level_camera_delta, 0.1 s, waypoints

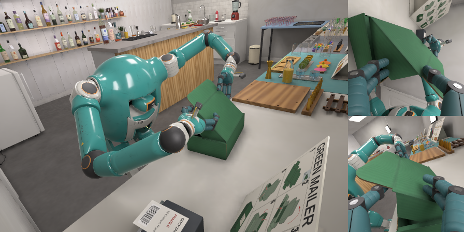R 70 356 670, 46 15 87, 80 34 -49, 65, tips 0 -41 145, 12 40 146, -12 41 147. L 172 370 858, -40 44 -80, -30 -89 -34, 65, tips 0 41 146, 12 -40 147, -12 -41 146. Base. Camera 1326, -5 47 88, 99 11 0

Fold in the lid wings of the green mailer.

R499500500499501500502t500498500i500502500m500502500 L506493503500500500498t500499500i500499500m500498501 B500500500
